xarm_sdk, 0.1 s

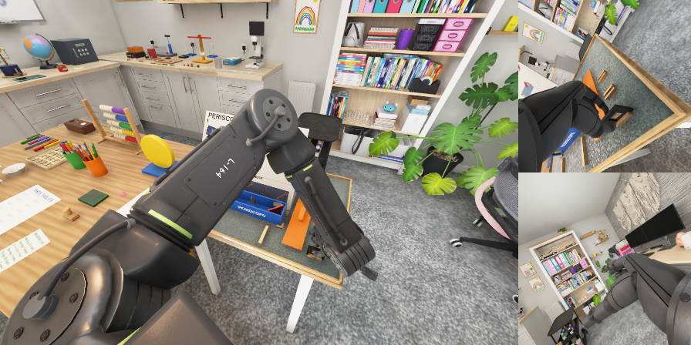R 432 -372 366, 62 77 -15, 77 -56 31, 81, tips 13 -10 103, 18 89 104, 3 90 105, -11 90 102, -24 88 86. L 463 120 58, -11 28 -96, -94 -35 1, 10, tips 12 -23 104, 13 -55 105, 5 -37 63, -8 -34 55, -17 -33 50. Base. Head 40 39. Camera 119 53 596, 60 49 -63, 64 -77 0
right.set_servo_cartesian([432.0, -372.0, 365.7, 116.3, -69.9, 116.0])
right.set_gripper_position(850)
right.move_thumb(12.5, -10.3, 103.3)
right.move_index(17.8, 89.0, 104.3)
right.move_middle(3.3, 89.6, 105.3)
right.move_ring(-10.6, 89.9, 102.2)
right.move_little(-23.7, 87.8, 85.8)
left.set_servo_cartesian([463.2, 120.1, 58.0, 179.6, 17.2, -69.8])
left.set_gripper_position(104)
left.move_thumb(12.2, -23.4, 104.3)
left.move_index(12.9, -54.8, 104.9)
left.move_middle(5.5, -36.8, 62.6)
left.move_ring(-7.9, -33.6, 55.0)
left.move_little(-17.4, -32.7, 49.9)
base.move(0.0, 0.0, 0.0)
head.move(39.6, 39.2)

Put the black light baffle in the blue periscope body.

right.set_servo_cartesian([432.0, -372.3, 365.5, 116.2, -69.9, 116.0])
left.set_servo_cartesian([463.3, 120.2, 58.0, 179.7, 17.2, -69.8])
left.set_gripper_position(51)
left.move_thumb(12.2, -27.9, 104.3)
left.move_index(12.9, -52.3, 104.9)
left.move_ring(-8.0, -33.6, 54.6)
left.move_little(-17.2, -32.7, 50.0)
head.move(39.5, 39.2)
